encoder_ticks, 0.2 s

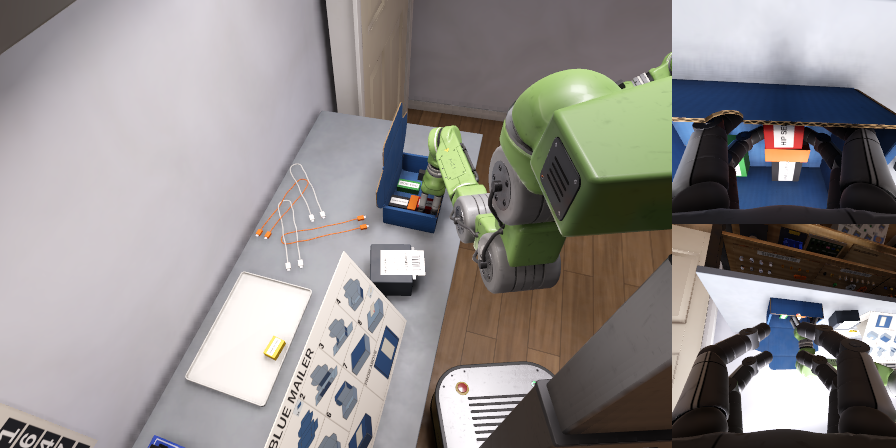R joints 15 0 72 30 97 -131 -129, 563 -135 257, 8 74 -67, -99 11 0, 28, tips 18 -22 146, 18 22 146, -18 22 146, -18 -22 146. L joints 2 -7 58 34 26 -101 10, 516 234 27, 1 9 -100, -94 33 2, 38, tips 18 26 147, 18 -28 146, -18 -27 146, -18 27 146. Torso joints 823. Base. Camera -308 451 1036, 61 5 -79, -3 -100 -9
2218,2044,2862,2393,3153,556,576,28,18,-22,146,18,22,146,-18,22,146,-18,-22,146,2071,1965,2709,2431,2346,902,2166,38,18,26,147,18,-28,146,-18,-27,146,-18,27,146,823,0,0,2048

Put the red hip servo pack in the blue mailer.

2219,2043,2863,2394,3154,556,576,28,19,-22,146,18,22,146,-18,22,146,-18,-22,147,2071,1963,2711,2432,2346,902,2167,23,18,8,141,18,-2,138,-18,-3,138,-18,2,138,823,0,0,2048
